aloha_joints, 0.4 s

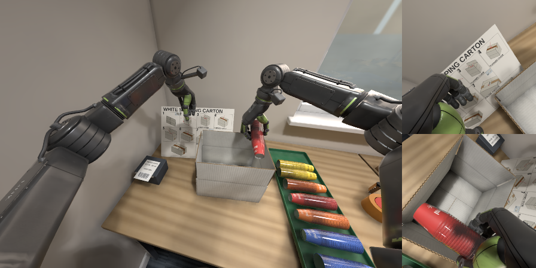R joints 107 43 -97 78 105 -91 -39, 516 -275 283, -12 -48 -87, 24 83 -50, 41, tips 15 24 124, 21 81 125, 4 80 125, -13 80 121, -28 84 109. L joints 94 7 -64 56 69 -87 27, 614 -1 329, -18 -3 -98, -93 35 16, 46, tips 15 -16 124, 21 -77 125, 4 -77 125, -13 -78 122, -27 -80 109. Torso joints 415. Base. Head -5 38. Camera 111 -8 617, 79 -6 -62, -8 -100 0
[1.635, 0.127, -1.118, 0.982, 1.212, -1.510, 0.479, 0.48, 0.015, -0.016, 0.124, 0.021, -0.077, 0.125, 0.004, -0.077, 0.125, -0.013, -0.078, 0.122, -0.027, -0.080, 0.109, 1.870, 0.748, -1.687, 1.357, 1.832, -1.594, -0.685, 0.43, 0.015, 0.024, 0.124, 0.021, 0.081, 0.125, 0.004, 0.080, 0.125, -0.013, 0.080, 0.121, -0.028, 0.084, 0.109, 0.415, 0.000, 0.000, 0.000, -0.082, 0.659]

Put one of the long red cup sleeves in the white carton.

[1.636, 0.126, -1.118, 0.982, 1.211, -1.510, 0.480, 0.48, 0.015, -0.016, 0.124, 0.021, -0.078, 0.126, 0.004, -0.077, 0.126, -0.013, -0.078, 0.122, -0.027, -0.080, 0.109, 1.854, 0.717, -1.677, 1.379, 1.842, -1.608, -0.714, 0.27, 0.016, 0.034, 0.122, 0.021, 0.074, 0.125, 0.004, 0.078, 0.125, -0.013, 0.079, 0.121, -0.028, 0.083, 0.109, 0.415, 0.000, 0.000, 0.000, -0.083, 0.659]
